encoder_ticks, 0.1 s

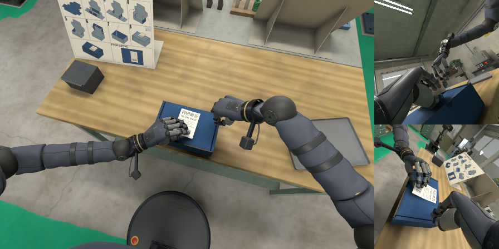R joints 53 43 -62 101 81 -57 -24, 513 -94 980, 2 7 -100, 33 94 7, 0, tips 14 39 124, 22 48 125, 4 50 124, -13 51 121, -28 53 109. L joints 28 46 -78 103 56 32 -9, 448 12 953, 47 -75 -46, -34 33 -88, 14, tips 15 -32 125, 21 -61 125, 4 -61 125, -13 -61 122, -27 -64 109. Torso joints 789. Base. Camera 254 -60 1527, 37 11 -92, 28 -96 -1
2655,2540,1337,3203,2965,1398,1772,0,14,39,124,22,48,125,4,50,124,-13,51,121,-28,53,109,2371,2566,1163,3219,2687,2409,1941,14,15,-32,125,21,-61,125,4,-61,125,-13,-61,122,-27,-64,109,789,0,0,2048

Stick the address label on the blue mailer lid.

2655,2540,1337,3203,2965,1398,1772,0,14,43,123,22,50,125,4,49,125,-13,51,121,-28,53,109,2370,2568,1164,3223,2689,2408,1939,14,15,-32,124,21,-61,125,5,-61,125,-13,-62,122,-27,-63,109,789,0,0,2048
